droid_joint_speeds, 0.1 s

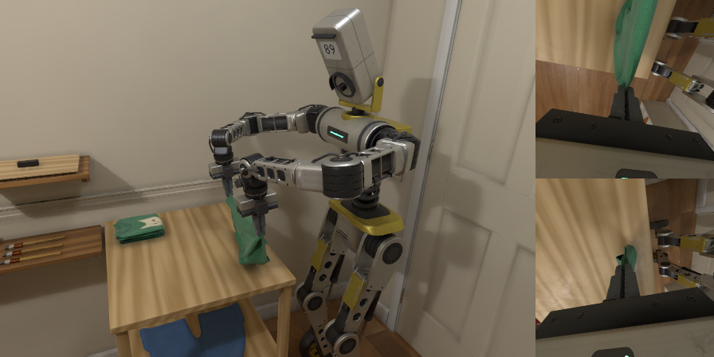R joints 73 49 -77 105 85 -98 143, 412 -214 962, -12 -1 -99, -99 -2 12, 3. L joints 91 29 -100 100 96 -83 -18, 404 84 959, -11 0 -99, -99 -2 11, 3. Torso joints 458. Base. Camera 748 950 1488, -36 -86 -36, -93 38 2

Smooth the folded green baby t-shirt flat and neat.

[0.12, 0.05, 0.10, 0.18, 0.33, -0.22, 0.16, 1.00, 0.34, 0.09, -0.11, 0.22, 0.43, 0.02, 0.06, 0.99, -0.022, 0.000, 0.000, 0.00]
